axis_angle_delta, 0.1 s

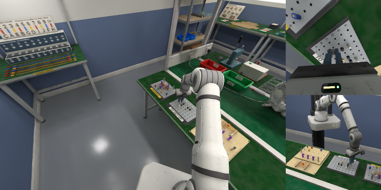R 721 76 806, -1 -1 -100, 32 -95 0, 11. Base. Camera 1 175 1551, 66 22 -72, 31 -95 0

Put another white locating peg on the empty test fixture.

position: 0.1 0.1 -0.6; rotation: 0.45 -0.89 0.02 0.2; gripper: 0.0
base: 0.0 0.0 0.0
